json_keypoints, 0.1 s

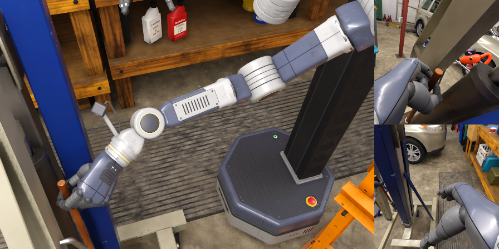R 512 -78 1151, 12 63 -76, 97 -25 -5, 96, tips 15 -12 123, 21 106 124, 4 106 125, -13 107 122, -28 104 102. L 796 298 993, 84 -12 -53, -25 -95 -17, 0, tips 18 -45 107, 19 -53 109, 6 -45 62, -10 -43 56, -22 -42 51. Camera 639 697 1658, -18 -60 -78, -96 28 0
{"right": {"points": [496.9, -153.6, 1242.8, 455.6, -63.4, 1153.9, 567.8, -92.1, 1148.3], "thumb": [14.9, -12.0, 123.1], "index": [21.1, 105.6, 124.2], "middle": [3.9, 106.3, 125.3], "ring": [-12.6, 106.7, 121.6], "little": [-28.2, 104.3, 102.2]}, "left": {"points": [694.8, 312.3, 1055.9, 793.2, 288.2, 990.9, 798.1, 307.2, 994.3], "thumb": [18.3, -44.5, 107.3], "index": [18.8, -53.1, 109.4], "middle": [6.3, -45.4, 62.5], "ring": [-10.3, -43.1, 56.0], "little": [-21.9, -41.6, 50.7]}}

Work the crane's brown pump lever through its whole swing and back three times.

{"right": {"points": [497.8, -154.5, 1242.6, 456.4, -64.2, 1153.7, 568.7, -92.7, 1148.2]}, "left": {"points": [659.9, 311.6, 1044.1, 764.5, 288.0, 989.2, 768.9, 307.0, 993.2], "thumb": [21.4, -63.3, 93.2], "index": [22.9, -35.3, 95.5], "middle": [6.3, -44.7, 62.8], "ring": [-10.7, -42.8, 55.8], "little": [-21.5, -41.5, 50.6]}}
